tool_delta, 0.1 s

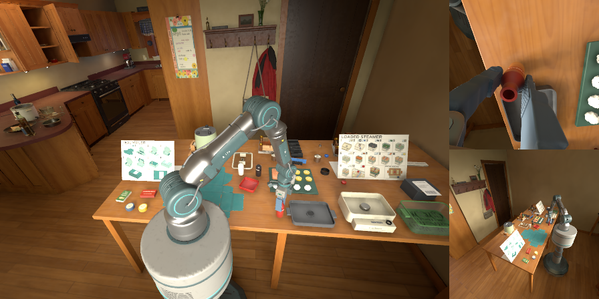R 261 863 741, 1 100 0, 55 0 84, 40. Base. Camera 1730, -4 55 84, 100 7 0

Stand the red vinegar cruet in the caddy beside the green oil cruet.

R502495460500500500491 B500500500
